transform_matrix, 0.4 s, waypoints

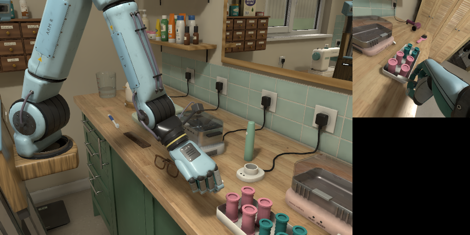R 540 -428 72, 31 -4 -95, 6 -100 6, 0, tips 18 35 106, 19 54 108, 6 45 63, -10 42 56, -22 42 51. Camera 162 -920 483, 47 82 -34, 87 -50 0
matrix: 0.950 0.063 0.306 0.540 0.080 -0.996 -0.042 -0.428 0.302 0.065 -0.951 0.072; gripper: 0.000; thumb: 0.018 0.035 0.106; index: 0.019 0.054 0.108; middle: 0.006 0.045 0.063; ring: -0.010 0.042 0.056; little: -0.022 0.042 0.051

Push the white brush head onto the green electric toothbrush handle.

matrix: 0.882 0.400 0.249 0.591 0.460 -0.846 -0.269 -0.398 0.103 0.352 -0.930 0.134; thumb: 0.019 0.041 0.103; index: 0.020 0.048 0.104; middle: 0.006 0.044 0.063; little: -0.021 0.041 0.052
